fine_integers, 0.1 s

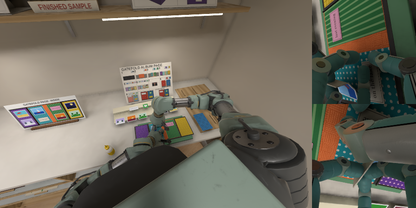R 400 -204 45, 4 10 -99, 40 91 10, 0, tips 0 -9 131, 5 5 131, -6 5 131. L 337 -211 34, 30 -64 -71, -93 -4 -36, 14, tips 0 15 147, 13 -8 147, -13 -8 147. Base. Head -29 49. Camera 91 -38 685, 58 -31 -75, -48 -88 0
39976,-20446,4515,6472,30523,1580,0,0,-872,13113,520,477,13086,-594,469,13111,33737,-21142,3361,18281,-20031,10698,1437,0,1518,14657,1342,-782,14684,-1265,-775,14703,0,0,0,-4980,8503

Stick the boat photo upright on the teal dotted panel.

40143,-20389,4729,6408,30549,1587,322,0,519,11978,-1066,-615,11559,1004,-625,11586,33822,-20994,2371,18369,-20111,10530,3352,0,2272,14968,1352,-742,14637,-3356,-1333,15328,4,0,-1,-4978,8502
